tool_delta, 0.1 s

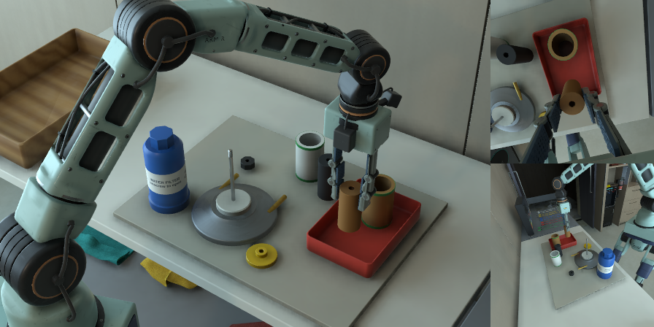R 151 963 1088, -2 100 0, 81 2 -58, 41. Base. Camera 1116, -2 63 77, 100 4 0

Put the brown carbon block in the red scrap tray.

R502505535499501500494 B500500500
